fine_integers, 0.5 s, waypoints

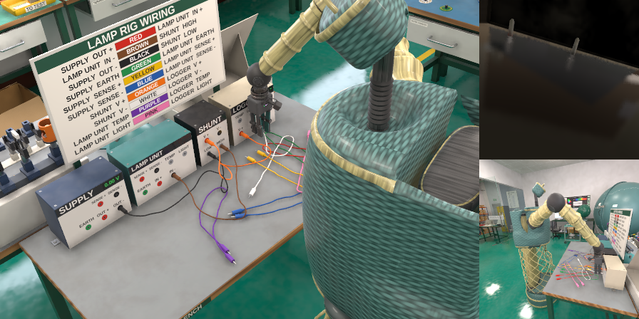R 703 -491 833, 5 -1 -100, -21 -98 1, 24. Base. Camera -321 911 2064, 50 -61 -62, -81 -58 -8
70287,-49090,83327,31138,-3245,726,2387,0,0,0

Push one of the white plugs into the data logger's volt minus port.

70180,-48900,85095,31141,-3218,768,2388,-3,1,-3
